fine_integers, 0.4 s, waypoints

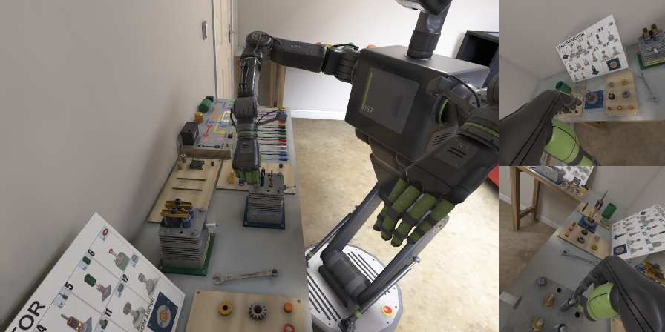R 467 -54 135, -14 11 -98, 54 84 2, 0, tips 16 41 122, 17 54 124, 7 45 63, -10 42 56, -22 42 51. L 405 345 339, 0 0 -100, -100 0 0, 96, tips 15 12 123, 21 -106 124, 4 -106 125, -13 -107 122, -28 -104 102. Base. Camera 780 530 652, -36 -74 -56, -90 43 2
46739,-5402,13550,-8349,-28558,-981,0,1557,4142,12220,1655,5392,12424,669,4499,6296,-1037,4218,5615,-2161,4212,5094,40475,34456,33875,22198,-22185,1,9600,1500,1200,12308,2112,-10566,12424,398,-10620,12530,-1256,-10690,12154,-2816,-10436,10223,0,0,0

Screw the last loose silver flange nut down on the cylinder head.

46606,-5519,13141,-8294,-28586,-846,0,1595,4344,12222,1703,4980,12322,669,4499,6396,-1049,4236,5699,-2066,4115,5188,40490,34451,33891,22196,-22181,-2,9600,1500,1196,12309,2112,-10565,12424,398,-10618,12530,-1256,-10691,12154,-2816,-10435,10223,-3,-1,2
